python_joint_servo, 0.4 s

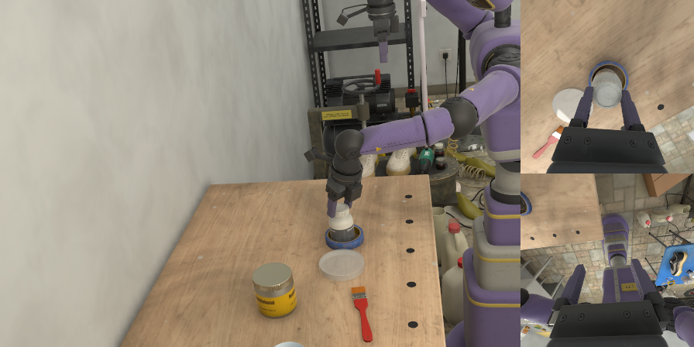R joints 143 2 -107 67 -40 98 -118, 325 41 1214, 0 0 -100, 0 -100 0, 68. L joints 91 62 -92 52 106 -74 -55, 432 388 972, 23 -21 -95, -68 -74 0, 40. Torso joints 387. Camera 270 1564 1658, 24 -87 -44, -97 -20 -15
right.servo_j([2.492, 0.029, -1.860, 1.170, -0.703, 1.709, -2.067])
right.gripper.move(0.068)
left.servo_j([1.593, 1.081, -1.606, 0.916, 1.857, -1.299, -0.954])
left.gripper.move(0.040)
torso.move(0.387)

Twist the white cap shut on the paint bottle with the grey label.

left.servo_j([1.592, 1.080, -1.605, 0.909, 1.860, -1.302, -0.959])
left.gripper.move(0.051)
